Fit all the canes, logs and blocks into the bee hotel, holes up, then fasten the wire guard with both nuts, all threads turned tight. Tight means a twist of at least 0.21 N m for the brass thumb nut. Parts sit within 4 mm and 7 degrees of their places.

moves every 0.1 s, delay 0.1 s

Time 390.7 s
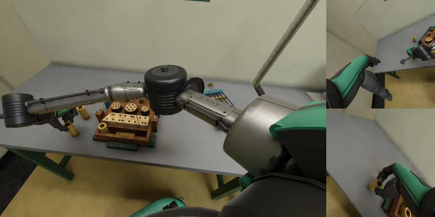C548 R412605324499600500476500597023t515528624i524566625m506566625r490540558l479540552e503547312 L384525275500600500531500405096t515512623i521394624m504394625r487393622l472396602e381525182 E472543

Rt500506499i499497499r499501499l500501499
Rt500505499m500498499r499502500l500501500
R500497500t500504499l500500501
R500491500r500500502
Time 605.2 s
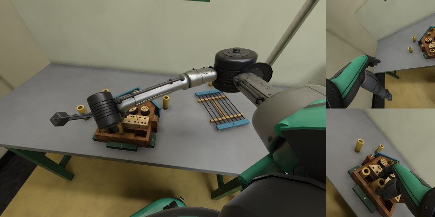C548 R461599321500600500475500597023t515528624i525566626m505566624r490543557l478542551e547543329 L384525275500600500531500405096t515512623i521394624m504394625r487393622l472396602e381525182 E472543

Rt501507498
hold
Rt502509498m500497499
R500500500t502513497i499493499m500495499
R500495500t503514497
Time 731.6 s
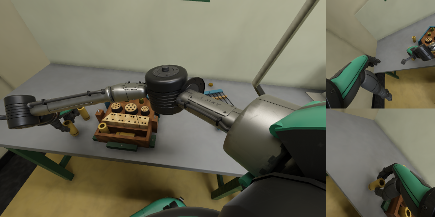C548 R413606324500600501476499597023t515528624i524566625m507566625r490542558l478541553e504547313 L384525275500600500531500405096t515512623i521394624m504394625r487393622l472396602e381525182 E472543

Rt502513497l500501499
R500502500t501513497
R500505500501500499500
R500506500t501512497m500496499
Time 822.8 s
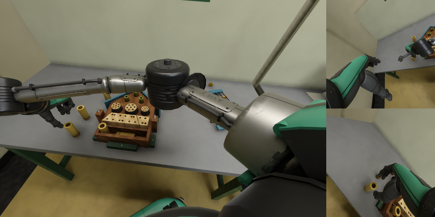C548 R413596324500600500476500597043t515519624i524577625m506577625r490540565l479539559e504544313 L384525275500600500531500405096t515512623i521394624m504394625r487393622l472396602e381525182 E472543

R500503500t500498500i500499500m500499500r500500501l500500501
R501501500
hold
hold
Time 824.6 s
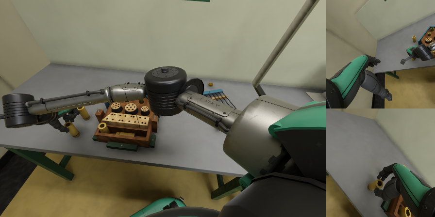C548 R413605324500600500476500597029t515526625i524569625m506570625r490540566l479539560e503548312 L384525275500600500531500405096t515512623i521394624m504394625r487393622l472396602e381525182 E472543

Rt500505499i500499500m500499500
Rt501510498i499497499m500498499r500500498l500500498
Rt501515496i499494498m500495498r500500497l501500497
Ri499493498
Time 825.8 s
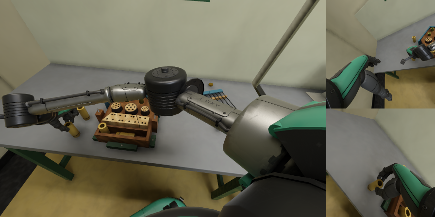C548 R413605324500600500476500597023t515529624i524567625m506567625r490540558l479540553e503548312 L384525275500600500531500405096t515512623i521394624m504394625r487393622l472396602e381525182 E472543

hold
R500496500t501511497r499501499l500501499
R500491500t501509498
R500479500t501507498i500496499m500497499r499501499
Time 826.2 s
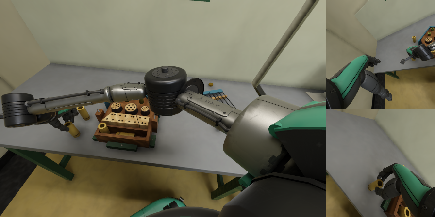C548 R412604324500600500476500597023t515529624i524567626m506567625r490541557l478542551e503548312 L384525275500600500531500405096t515512623i521394624m504394625r487393622l472396602e381525182 E472543

R500464500t501506499r500502499
R503450500t501505499m500498499r500501500
R507440500l501499501e505467509
R521446498r500500501e517463516
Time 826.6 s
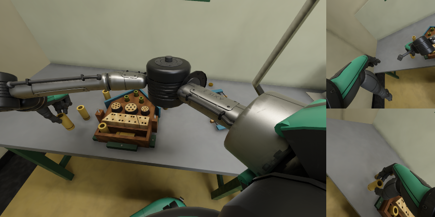C548 R413589324500600500476500597024t515528624i524567625m506567625r490543556l478542551e504543314 L384525275500600500531500405096t515512623i521394624m504394625r487393622l472396602e381525182 E472543

R542462496r500500501e534474524
R560481496500500500500l500500501e551491529
R567492497e556500526
R568499497e558503521
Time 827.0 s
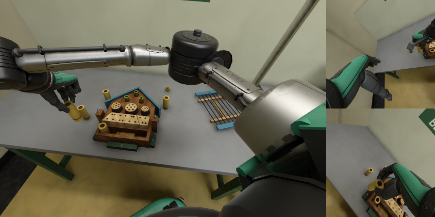C548 R431575323499600501476499597024t515528624i524567625m506567625r490543557l478541552e516532323 L384525275500600500531500405096t515512623i521394624m504394625r487393622l472396602e381525182 E472543

R566504496e557505515
R559509495e552506510
R547514496
R532517497
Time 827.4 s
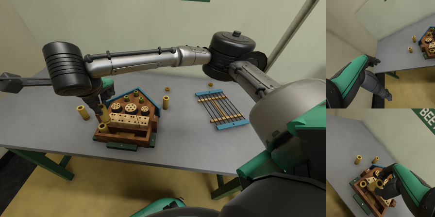C548 R456576322499600501476499597024t515528624i524567625m506567625r490543557l478541553e539534330 L384525275500600500531500405096t515512623i521394624m504394625r487393622l472396602e381525182 E472543

R516515499
R505510500
R501506500
hold
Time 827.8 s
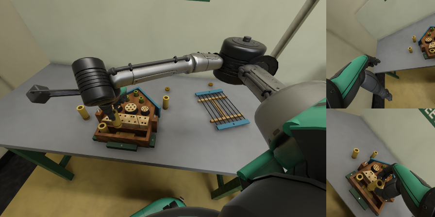C548 R462582321500600500476500597024t515528624i524567625m506567625r490543557l478541553e547537330 L384525275500600500531500405096t515512623i521394624m504394625r487393622l472396602e381525182 E472543

R501501500
hold
hold
hold
R500503499500500501500
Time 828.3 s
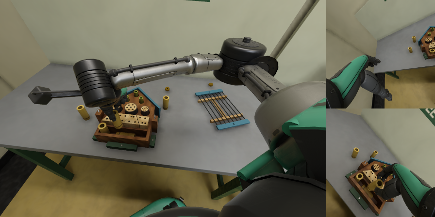C548 R462582321500600500476500597024t515528624i524567625m506567625r490543557l478541553e547537330 L384525275500600500531500405096t515512623i521394624m504394625r487393622l472396602e381525182 E472543

R501505499
R501509499499500501500
R501511500
R499512500
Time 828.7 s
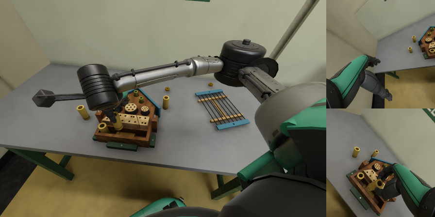C548 R462585321499600499476500597024t515528624i524567625m506567625r490543557l478541553e548538330 L384525275500600500531500405096t515512623i521394624m504394625r487393622l472396602e381525182 E472543

R497511500
R497508500
R498504500
R499501500
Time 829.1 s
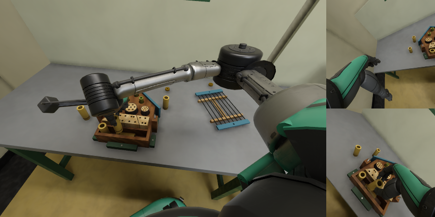C548 R462589321499600499476501597024t515528624i524567625m506567625r490543557l478541553e548540330 L384525275500600500531500405096t515512623i521394624m504394625r487393622l472396602e381525182 E472543

R500501500
hold
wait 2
R500500500500500501500
R501501500
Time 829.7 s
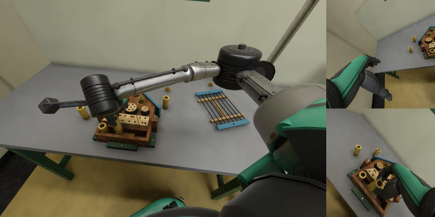C548 R461589321499600499476500597024t515528624i524567625m506567625r490543557l478541553e547541330 L384525275500600500531500405096t515512623i521394624m504394625r487393622l472396602e381525182 E472543

R501504500
R501507500
R500508500
R500507500
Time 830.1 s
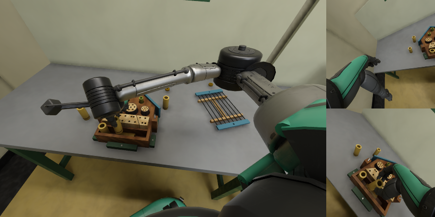C548 R461591321498600499476500597024t515528624i524567625m506567625r490543557l478541553e548542330 L384525275500600500531500405096t515512623i521394624m504394625r487393622l472396602e381525182 E472543

hold
R500501500
hold
Rt500506498i499496499m500499500
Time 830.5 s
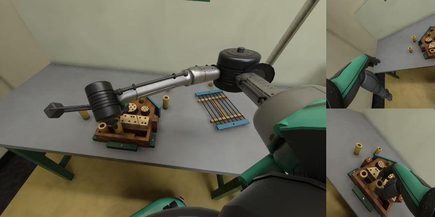C548 R461593321498600499476500597024t515528624i524567625m506567625r490543557l478541553e548543329 L384525275500600500531500405096t515512623i521394624m504394625r487393622l472396602e381525182 E472543

hold
hold
R500505500t501509498i499494498m500497499l500500499e500498500
R500510500t502511498m500496499r500500499
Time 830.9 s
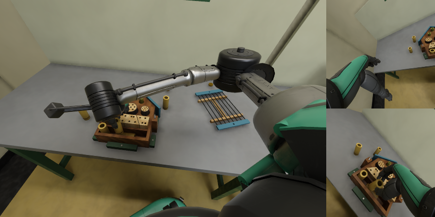C548 R461593321498600499476500597024t515528624i524567625m506567625r490543557l478541552e548543329 L384525275500600500531500405096t515512623i521394624m504394625r487393622l472396602e381525182 E472543

R500515500t502511497i499493498
R500516499t502512497l500501499
R501512499t501511497r500501499
R501506500
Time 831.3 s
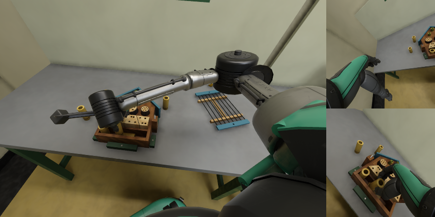C547 R461599321498600499476500597023t515529624i524567625m506567625r490543557l478542551e548544329 L384525275500600500531500405096t515512623i521394624m504394625r487393622l472396602e381525182 E472543

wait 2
Rt501510498
hold
R500499500
R500495500t502509497m500497499
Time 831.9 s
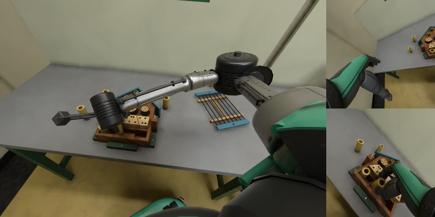C547 R461600321498600499476500597023t515529624i524567625m506567625r490543556l478542551e548545329 L384525275500600500531500405096t515512623i521394624m504394625r487393622l472396602e381525182 E472543

R500489500t502509498i499494499
R500481500t501508498m500498499
R500477500t501509498
R500481500
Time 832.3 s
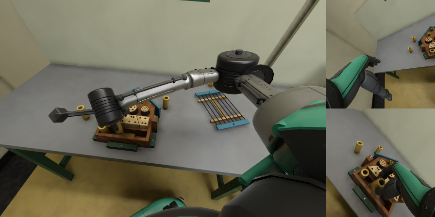C548 R461596321498600499476500597023t515529624i524567625m506567625r490543556l478542551e548543329 L384525275500600500531500405096t515512623i521394624m504394625r487393622l472396602e381525182 E472543

R500489500
R500494500t501508498
hold
Rt501507498
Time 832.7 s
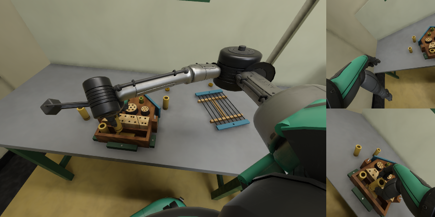C548 R461590321498600499476500597023t515529624i524567625m506567625r490543556l478542551e548541330 L384525275500600500531500405096t515512623i521394624m504394625r487393622l472396602e381525182 E472543

R500499500
hold
Rt501509498
Rt501510498i499493498
hold
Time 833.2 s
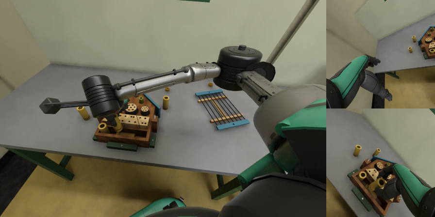C548 R461590321498600499476500597023t515528624i524567625m506567625r490543556l478542551e548541330 L384525275500600500531500405096t515512623i521394624m504394625r487393622l472396602e381525182 E472543

R501499500m500497499
R501492500e500493501
R498482500
R486471501501500501500t502508498i499494498m500498500
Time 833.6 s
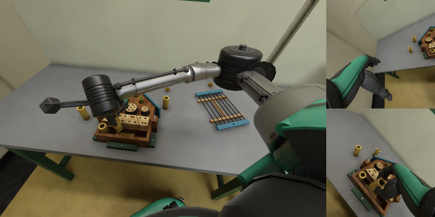C548 R461589321498600499476500597023t515529624i524566625m506567625r490543556l478542551e548540330 L384525275500600500531500405096t515512623i521394624m504394625r487393622l472396602e381525182 E472543

R470465501
R452473502500499501500
R439486503500499502500e448492492
R432496504500500503500e443494486
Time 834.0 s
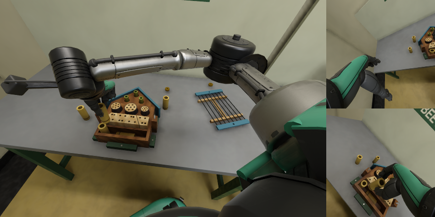C548 R450577322497600500476500597023t515529624i524567625m506567625r490543556l478542551e537535329 L384525275500600500531500405096t515512623i521394624m504394625r487393622l472396602e381525182 E472543

R431501505e444497481
R434510505e446502476
R441522504e452508474
R462541502e471516481
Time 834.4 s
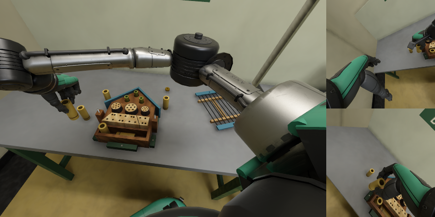C548 R423578324495600499476500597023t515529624i524567625m506567625r490543556l478542551e515534322 L384525275500600500531500405096t515512623i521394624m504394625r487393622l472396602e381525182 E472543

R484555502
R498556502
R501547501
R501531499
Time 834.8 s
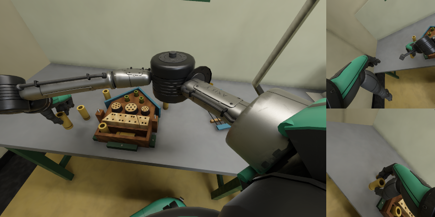C548 R413596324495600500476499597023t515529624i524567625m506567625r490543556l478542551e506542316 L384525275500600500531500405096t515512623i521394624m504394625r487393622l472396602e381525182 E472543

R500517499
R500508500e502510498
R500504500e502510498
R501502500e502507499
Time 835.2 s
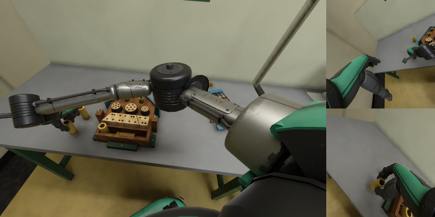C548 R413605324494600500476499597023t515529624i524567625m506567625r490543556l478542551e506548315 L384525275500600500531500405096t515512623i521394624m504394625r487393622l472396602e381525182 E472543

hold
R500500500
hold
hold
hold
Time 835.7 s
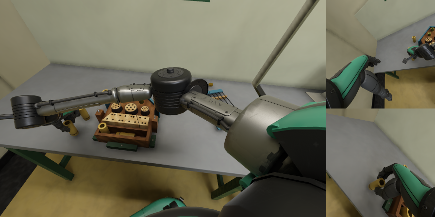C548 R413606324494600500476499597023t515529624i524567625m506567625r490543556l478542551e506549314 L384525275500600500531500405096t515512623i521394624m504394625r487393622l472396602e381525182 E472543

R500502500500500498500
R500505500500500496500
R499506500500500496500
R499505500
R500503500
